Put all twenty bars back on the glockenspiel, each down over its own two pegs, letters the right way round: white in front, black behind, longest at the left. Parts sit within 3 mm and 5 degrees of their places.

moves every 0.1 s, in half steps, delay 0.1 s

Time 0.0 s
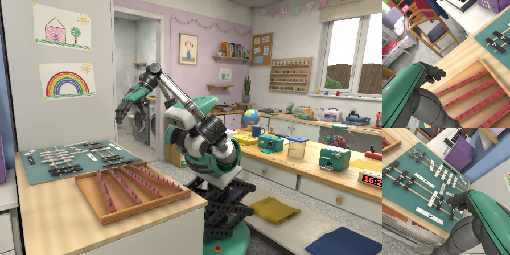C512 R421539616501600500419500441096t515488623i521606624m504606625r487607622l472604602e468549685 L440543493500600500580500559096t515512623i521394624m504394625r487393622l472396602e522549486

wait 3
Re501496504 Le503496496
R500502500 L500502500
Re500492510 Le509490496
Re500490512 Le509490496
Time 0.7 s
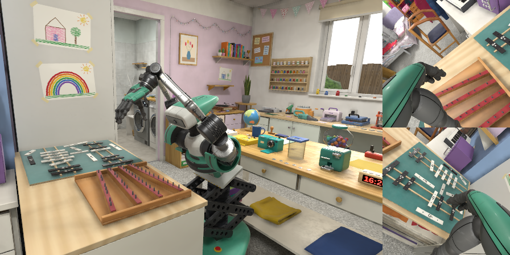C512 R421539616501600500419500441096t515488623i521606624m504606625r487607622l472604602e469548686 L440544493500600500580500560096t515512623i521394624m504394625r487393622l472396602e523548485

Re502486513 Le511486496
Re502486513 Le511488496
Re501484515 L498502498e513484495
Re501482516 Le513482495
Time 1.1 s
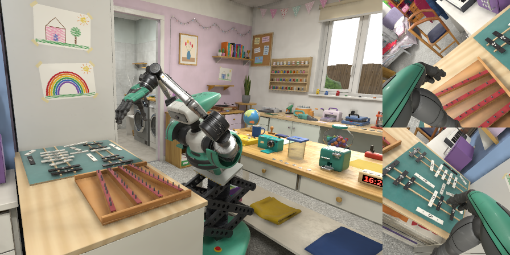C512 R421539616501600500419500441096t515488623i521606624m504606625r487607622l472604602e469545689 L440543493500600500580500559096t515512623i521394624m504394625r487393622l472396602e526544484

Re500482518 Le515480495
R500502500e502480519 Le515478497
Re502478519 L500502500e517476497
Re502478519 Le517474497
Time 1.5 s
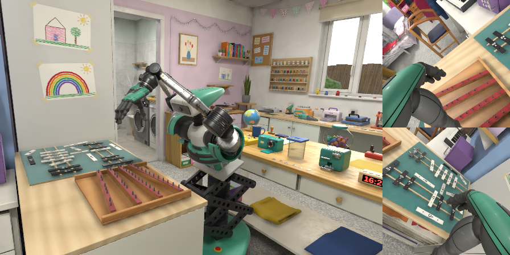C512 R421539616501600500419500441096t515488623i521606624m504606625r487607622l472604602e470540693 L440544493500600500580500559096t515512623i521394624m504394625r487393622l472396602e529540484

Re500476518 Le517472497
Re502474519 Le518470500
Re502474519 Le518470500
Re502474519 Le516470499
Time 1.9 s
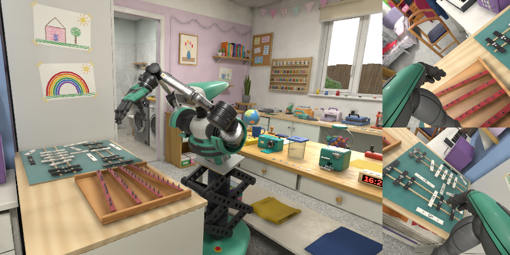C512 R421539616501600500419500441096t515488623i521606624m504606625r487607622l472604602e470535697 L440544493500600500581500559096t515512623i521394624m504394625r487393622l472396602e533533483

Re502472519 Le516468501
Re505470517 L500500500e516468501
Re505470517 Le514468503
R500502500e505470515 Le514468503
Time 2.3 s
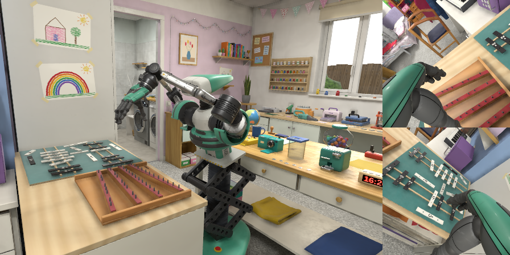C512 R421539616501600499419500441096t515488623i521606624m504606625r487607622l472604602e471529701 L440544493500600500581500559096t515512623i521394624m504394625r487393622l472396602e536526484

Re507468516 Le514468503
Re509464514 L500500500e513468505
Re511462515 Le513466505
Re512460513 Le511466504
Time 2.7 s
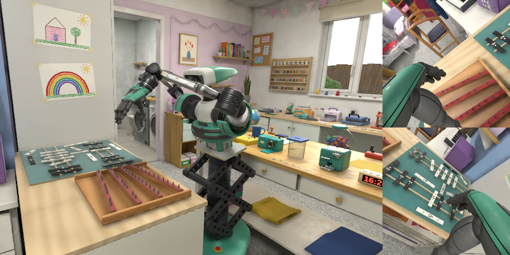C512 R421539616501600499419500441096t515488623i521606624m504606625r487607622l472604602e472521704 L440544493500600500581500559096t515512623i521394624m504394625r487393622l472396602e539519485

Re512460513 Le511468504
Re510460510 Le509468506
Re510460510 Le509470506
R500498502e510458510 Le507470505
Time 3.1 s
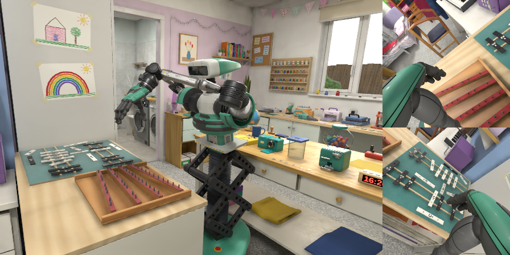C512 R421539616501600499419500441096t515488623i521606624m504606625r487607622l472604602e475512706 L440544493500600500581500559096t515512623i521394624m504394625r487393622l472396602e542512486

Re509456508 L500498500e507468505
Re507456507 Le507468505
Re505456507 Le507468505
R502500500e505454507 Le507466505
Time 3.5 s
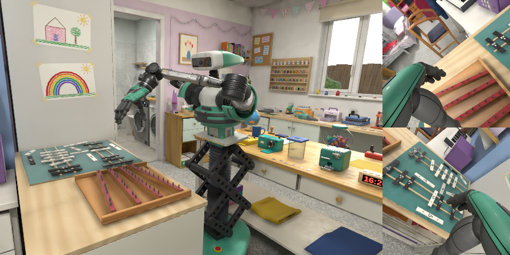C512 R421539616501600499419500441096t515488623i521606624m504606625r487607622l472604602e476503708 L440544493500600500581500559096t515512623i521394624m504394625r487393622l472396602e543505487

Re503454505 Le505468507
Re501456504 L500498500e505468507
Re499458504 L500498500500498500500e503468507
Re497458504 Le503468507
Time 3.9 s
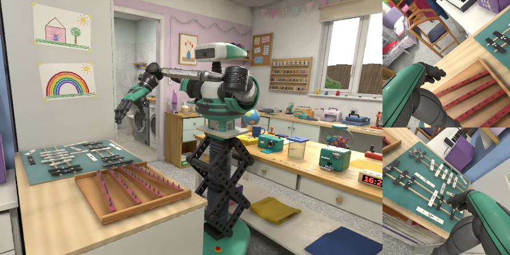C512 R421539616501600499419500441096t515488623i521606624m504606625r487607622l472604602e476494709 L440543493500600500580500559096t515512623i521394624m504394625r487393622l472396602e544498488

Re498458502 Le503468505
R500500502502500502500e496462501 Le503472505
Re496470501 Le504478503
Re496474501 L500498500e502478502
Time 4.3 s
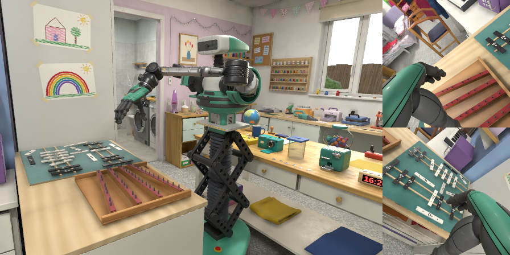C512 R421539616501600500419500441096t515488623i521606624m504606625r487607622l472604602e475487709 L440543493500600500580500560096t515512623i521394624m504394625r487393622l472396602e544494489

Re496476501 Le502482502
Re496476499 Le502482502
Re496480499 Le502484502
R502498500e498484500 L500498500e502486502
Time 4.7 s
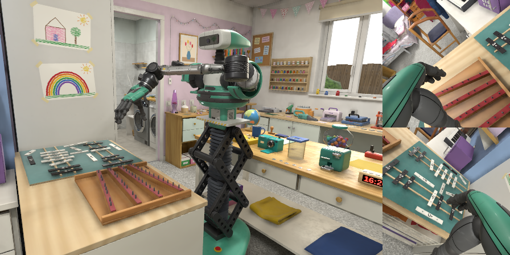C512 R421539616500600500419500441096t515488623i521606624m504606625r487607622l472604602e474481709 L440544493500600500580500560096t515512623i521394624m504394625r487393622l472396602e544489490

Re498486500 Le502486502
Re498488500 Le502488502
Re498488500 L500496500e502490500
Re498492500 Le502494500
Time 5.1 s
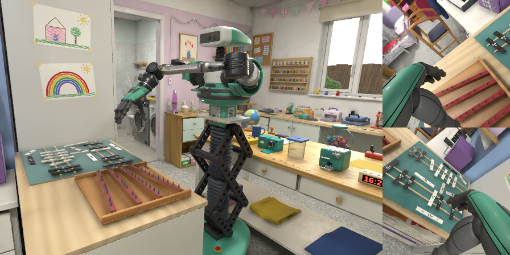C512 R421539616500600500419500441096t515488623i521606624m504606625r487607622l472604602e474479709 L440543493500600500580500560096t515512623i521394624m504394625r487393622l472396602e544486490

R500496500 L500496500
Re498496500 Le502496500
hold
hold
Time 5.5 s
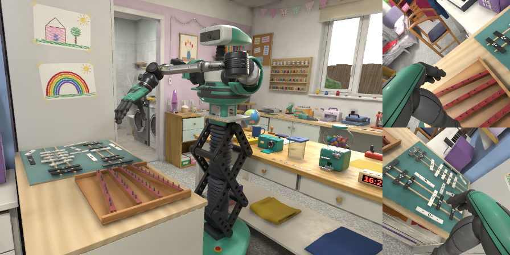C512 R421539616500600499419500441096t515488623i521606624m504606625r487607622l472604602e473477709 L440543493500600499580500560096t515512623i521394624m504394625r487393622l472396602e544485491

hold
hold
hold
R500504500 L500504500e503526496
R500518500e501504496 L500518500e502586492
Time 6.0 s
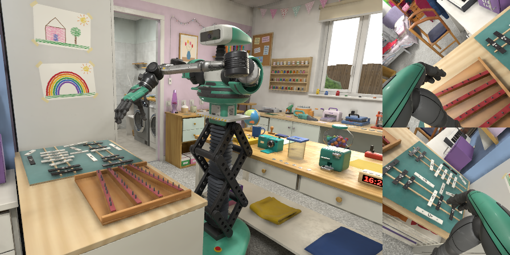C512 R421539616500600500419500441096t515488623i521606624m504606625r487607622l472604602e473478709 L440543493500600499580500559096t515512623i521394624m504394625r487393622l472396602e544487490

R500534500500500498500e502510492 L500534498e499632494
R500540498e504518493 L501542496e496642499
R498532498e507518493 L501534496e493630507
R500518500e507506495 L500516498e491606515
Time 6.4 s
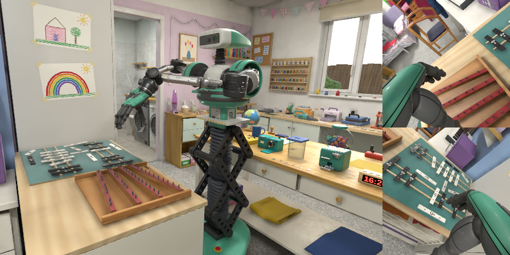C512 R421547616501600500419501441096t515488623i521606624m504606625r487607622l472604602e474481708 L440551493501600500580499560096t515512623i521394624m504394625r487393622l472396602e543515490

Le493568517
L502494500e496526511
hold
hold
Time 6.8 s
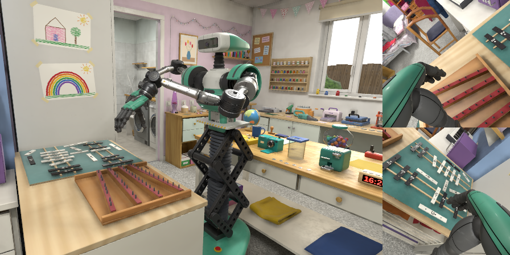C512 R421548616501600500419501441096t515488623i521606624m504606625r487607622l472604602e474480707 L440552493500600500580500560096t515512623i521394624m504394625r487393622l472396602e542524492

hold
hold
R503502496500498502500
R504506493502494502500
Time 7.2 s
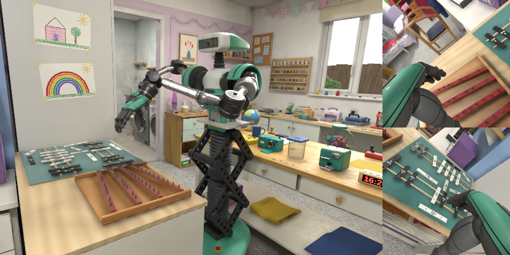C512 R421548616501600500419501441096t515488623i521606624m504606625r487607622l472604602e474480707 L440552493501600500580500560096t515512623i521394624m504394625r487393622l472396602e542524493

R507510485504490501500
R509516477506486501500
R510520469505482503500
R511524464505480505500
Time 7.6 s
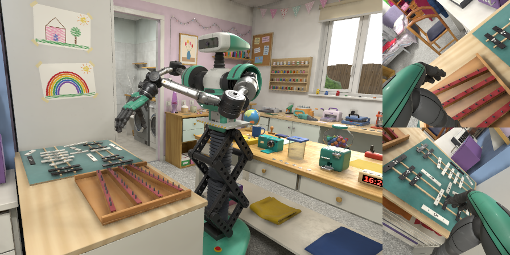C512 R423551613499600503425501434096t515488623i521606624m504606625r487607622l472604602e469485706 L440552493501600500580500560096t515512623i521394624m504394625r487393622l472396602e542524493

R516526460505478507500
R519528455505476507500
R520528451505474507500
R520528449502474509500
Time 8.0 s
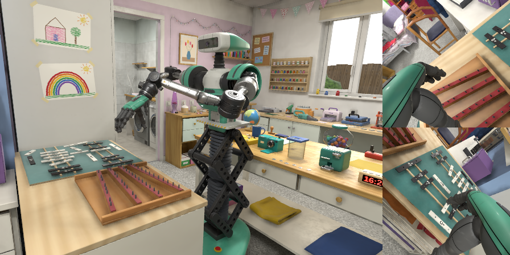C512 R426556605495600506435501424096t515488623i521606624m504606625r487607622l472604602e462494703 L440552493501600500580500560096t515512623i521394624m504394625r487393622l472396602e542524493

R523528447500476510500
R523526447500480510500e477598471
R522522449498484510500e487610463
R519520455496488509500e501610464
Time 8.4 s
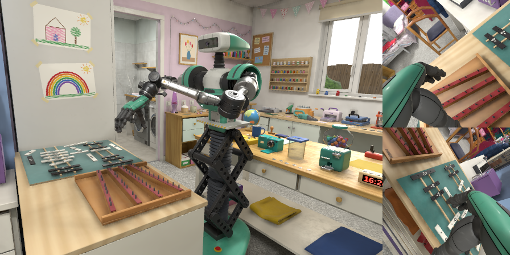C512 R430562592486599505451497413096t515488623i521606624m504606625r487607622l472604602e455519696 L440552493501600500580500560096t515512623i521394624m504394625r487393622l472396602e542524493

R516518458494492509500e514610462
R513520468495498507500e528612461
R511520478497504505500e541608459
R507520487499508504500e553602458
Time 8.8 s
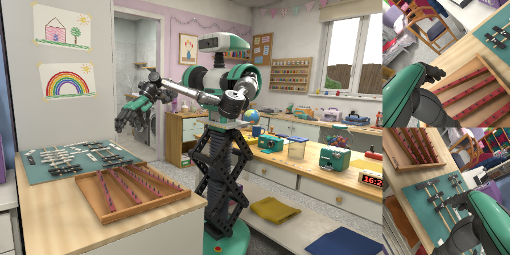C512 R433566584480598500455491411096t515488623i521606624m504606625r487607622l472604602e460543687 L440552493501600500580500560096t515512623i521394624m504394625r487393622l472396602e542524493

R505524497500512500500e566596458
R504530509502516498500e573588460
R504534519505520495500e580578459
R507536528505522493500e586566460
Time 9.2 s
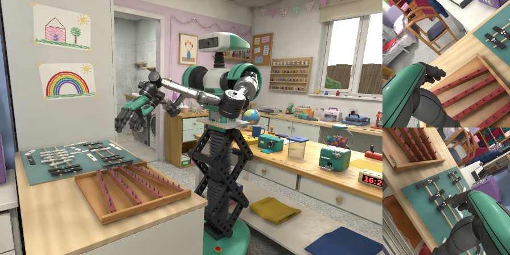C512 R434572584481598503446492416096t515488623i521606624m504606625r487607622l472604602e476562679 L440553493501600500580500560096t515512623i521394624m504394625r487393622l472396602e542524493

R509540535508522489500e587554460
R513542539511522488500e583544462
R516542542513522486500e579534463
R520542543513520486500e576524466
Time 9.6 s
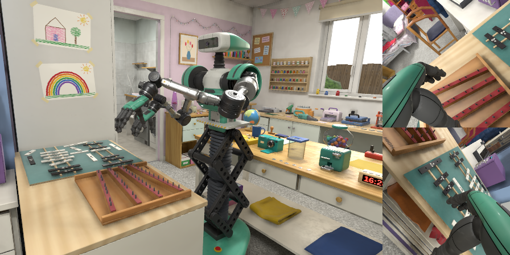C512 R436581592491599511433502426096t515488623i521606624m504606625r487607622l472604602e495572671 L440552493501600500580500560096t515512623i521394624m504394625r487393622l472396602e542524493

R524540542513518486500e569516471
R525536540513516486500e558512473
R522530535511514486500e548508475
R519522526508510489500e539504479
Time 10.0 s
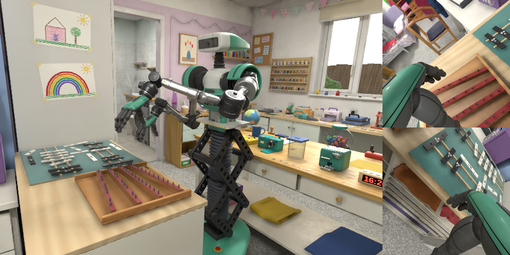C512 R441588601502598519425514435096t515488623i521606624m504606625r487607622l472604602e506574666 L440552493501600500580500560096t515512623i521394624m504394625r487393622l472396602e542524493

R516516522508508491500e529502485
R511512515505506495500e518502491
R507506507e509500496
R502502500500500498500
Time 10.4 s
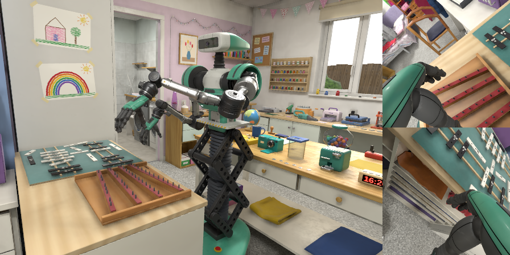C512 R444593606510597523422522442096t515488623i521606624m504606625r487607622l472604602e513575663 L440552493501600500580500560096t515512623i521394624m504394625r487393622l472396602e542524493

hold
R500498500500500500500
hold
hold
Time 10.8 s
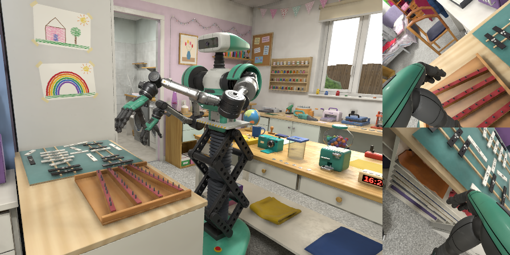C512 R445593606511597523422523442096t515488623i521606624m504606625r487607622l472604602e513575663 L440552493501600500580500560096t515512623i521394624m504394625r487393622l472396602e542524493

L502502502502502500500
L505508505504504499500
L511514506509506498500e509520504
L516520509511506498500e513530505
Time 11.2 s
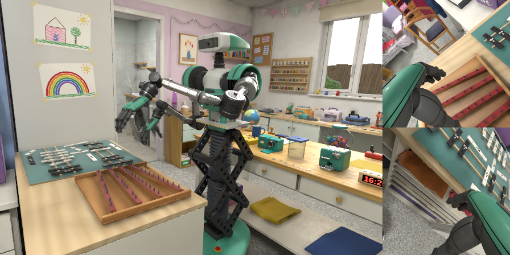C512 R445593606510597523422523442096t515488623i521606624m504606625r487607622l472604602e513575663 L441553494501600502582498558096t515512623i521394624m504394625r487393622l472396602e543526493

L522526513515510497500e517534505
L526530511517512497500e523540507
L531532510519514498500e529544510
L539536510521514498500e535548511
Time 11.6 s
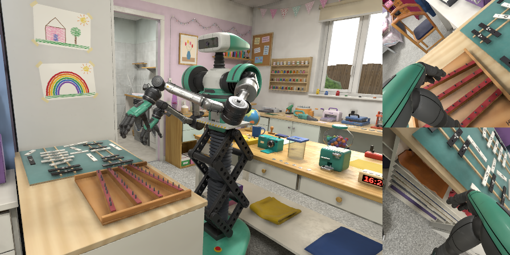C512 R445593606510597523422523442096t515488623i521606624m504606625r487607622l472604602e513575663 L446559497503599513586490551096t515512623i521394624m504394625r487393622l472396602e548534494

R500500500 L545536507523514498500e540550514
L553538502524516501500e545552517
L560538498524516503500e553552521
L567538493522516504500e558552524
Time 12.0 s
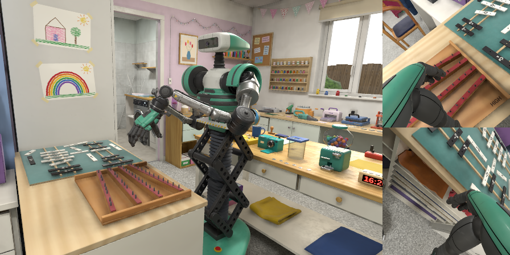C512 R444593606510597523422523442096t515488623i521606624m504606625r487607622l472604602e513575663 L456567499506595530591483538096t515512623i521394624m504394625r487393622l472396602e558546498

L574538488519514506500e564550527
L583538482519512508500e571544531
L590536477516512509500e575538533
L597532473510510510500e578532536
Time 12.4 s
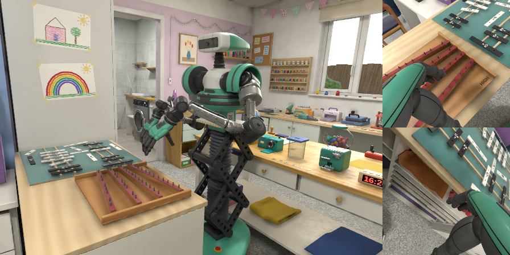C512 R444593606510597523422523442096t515488623i521606624m504606625r487607622l472604602e513575663 L473575496504590543595483527096t515512623i521394624m504394625r487393622l472396602e574555504

L604530472506510509500e580524537
L608526471504508509500e580516537
L610522469500508508500e580508537
L612516471496508507500e580498537
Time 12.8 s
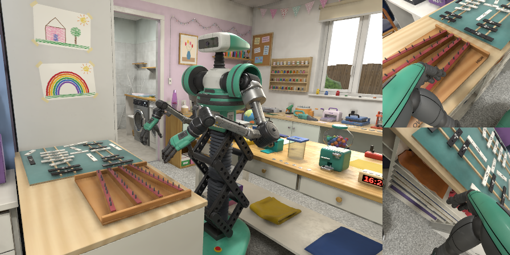C512 R444593606511597523422523442096t515488623i521606624m504606625r487607622l472604602e513575663 L495581490499588547597490521096t515512623i521394624m504394625r487393622l472396602e591559513

L611510473493508507500e579490534
L609504477491508506500e575484533
L602498480487508504500e569480530
L595492482485508501500e562474525
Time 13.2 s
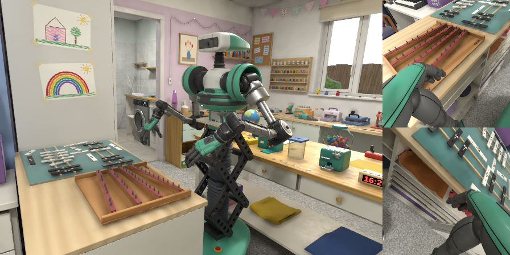C512 R445593606511597523422523442096t515488623i521606624m504606625r487607622l472604602e513575663 L520583484495591541599498516096t515512623i521394624m504394625r487393622l472396602e608556521

L587488485486510499500e557472522
L578484487488510500500e549470518
L567484489488510500500e544470517
L557484491488510500500e536470513
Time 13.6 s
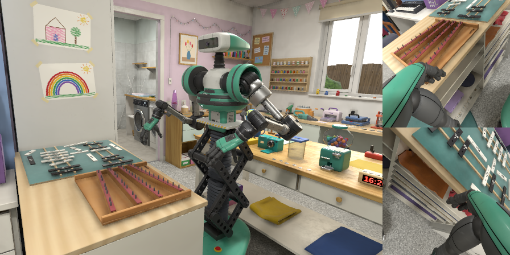C512 R445593606510597523422523442096t515488623i521606624m504606625r487607622l472604602e513575663 L538581480496595531599500510096t515512623i521394624m504394625r487393622l472396602e619551526

L548484493488510498500e530474512
L538484495490508498500e525476509
L527488497492506498500e519482506
L518490500e514486503
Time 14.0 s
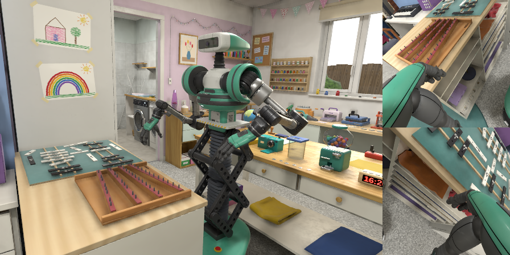C512 R445593606510597523422523442096t515488623i521606624m504606625r487607622l472604602e513575663 L548577479498597522600501504096t515512623i521394624m504394625r487393622l472396602e625546528

L510494500498502498500
L504498499
hold
L500500500
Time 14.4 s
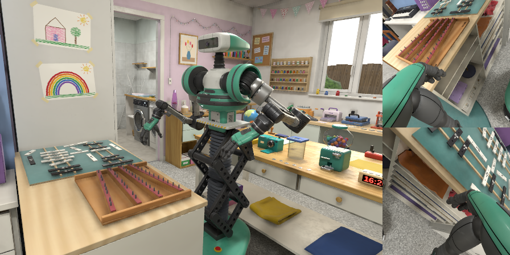C512 R444593606510597523422523442096t515488623i521606624m504606625r487607622l472604602e513575663 L550576478500598521600500503096t515512623i521394624m504394625r487393622l472396602e626545529

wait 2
B501500495
B504499486
B507498476
B510497466
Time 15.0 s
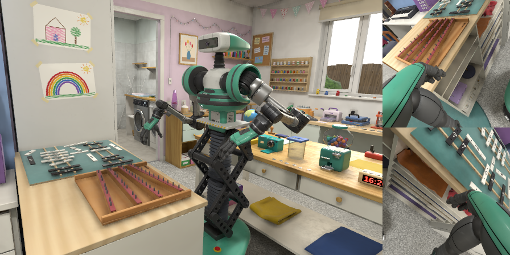C512 R444592608511597523420522444096t515488623i521606624m504606625r487607622l472604602e514575663 L546576478500598521600500500096t515512623i521394624m504394625r487393622l472396602e621545525

B512496457
B514495449
B516494441
B519494434
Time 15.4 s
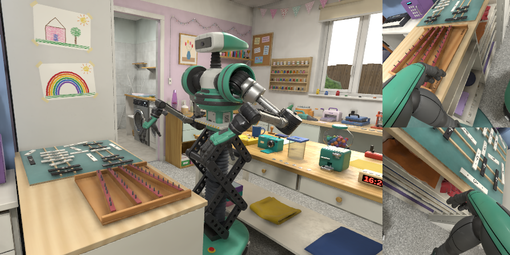C512 R439593620514597521413523455096t515488623i521606624m504606625r487607622l472604602e517575665 L523577477503598521599500486096t515512623i521394624m504394625r487393622l472396602e602545512

B520493428
B521493424
B522492421
B522492419
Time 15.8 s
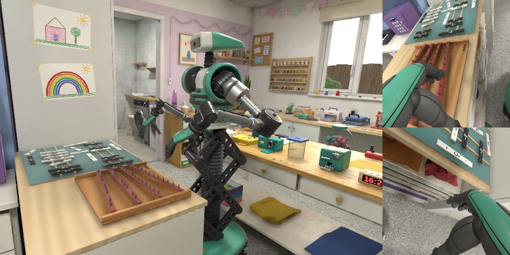C512 R436593640518597518406523475096t515488623i521606624m504606625r487607622l472604602e522575668 L487577482508598520594499465096t515512623i521394624m504394625r487393622l472396602e571545499

B522492419
B522492420
B522492422
B521493425
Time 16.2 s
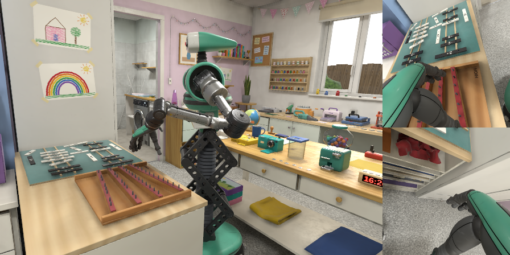C512 R438593663522597513403523498096t515488623i521606624m504606625r487607622l472604602e527575669 L449577497512598517583499444096t515512623i521394624m504394625r487393622l472396602e535545494

B519494430
B518494436
B516494443
B514495451
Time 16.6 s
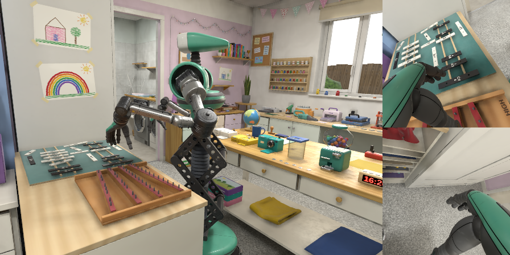C512 R444593681524597508404523518096t515488623i521606624m504606625r487607622l472604602e532575669 L421577517516598514569499428096t515512623i521394624m504394625r487393622l472396602e506545495

B511497460
B509498469
B506498479
B503499489
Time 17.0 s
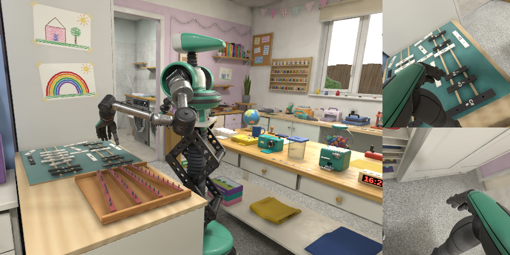C512 R448593690525597505407523529096t515488623i521606624m504606625r487607622l472604602e535575668 L407577530517598512561499421096t515512623i521394624m504394625r487393622l472396602e491545498

hold
hold
hold
hold
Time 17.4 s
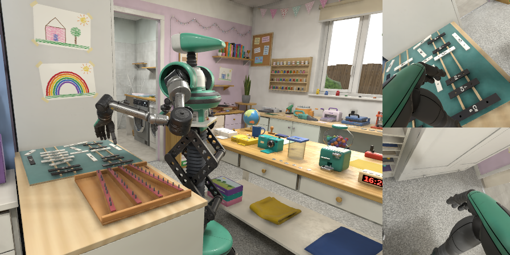C512 R449593691525597505407523530096t515488623i521606624m504606625r487607622l472604602e535575668 L406576531517598512560499420096t515512623i521394624m504394625r487393622l472396602e491545498

hold
hold
hold
hold
Li499500500m500508500r500502501
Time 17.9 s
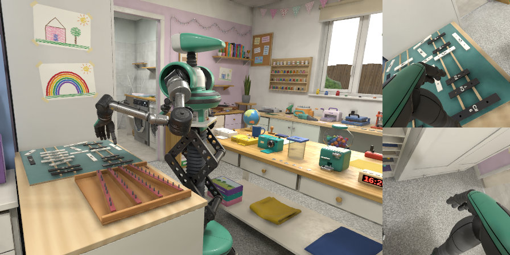C512 R449593691525597505407523530096t515488623i521606624m504606625r487607622l472604602e535575668 L406576531517598512560499420096t515512623i521394624m504394625r487393622l472396602e491545498

Li497500500m500530494r500525500l501510505
Li495500500m501552474r501555484l504540505
Lm502550454r502558458l507562483
Li497500500m502528458r502536447l506550456
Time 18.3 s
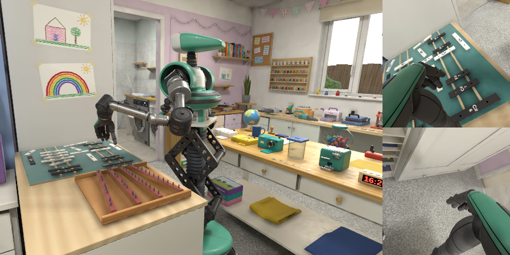C512 R449593691525597505407523530096t515488623i521606624m504606625r487607622l472604602e535575668 L406577531517598512560499420085t515512623i518395624m505429616r488424620l473412609e491545498

Lm501508477l503522457
Lm500501493r501501486l500501478
Lr500499497l500499494
L500502500t500497501i500507502r500500499l500499496
